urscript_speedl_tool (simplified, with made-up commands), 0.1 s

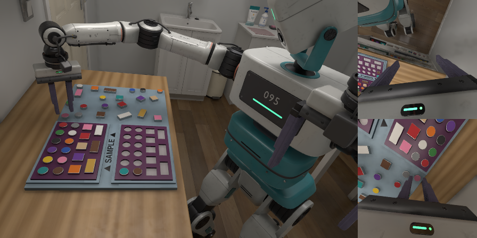R -329 510 693, 0 100 0, -85 0 -53, 34. L 270 297 262, 0 100 0, 56 0 -83, 128. Base. Camera 562, 9 58 81, 99 -15 0

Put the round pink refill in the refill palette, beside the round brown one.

right: speedl(in_tool([0.000, 0.000, 0.072, 0.00, 0.00, 0.00]), a=5)
right: rq_move(188)
left: speedl(in_tool([0.000, 0.000, 0.000, 0.00, 0.00, 0.00]), a=5)
left: rq_move(0)
set_base([0.000, 0.000, 0.00])
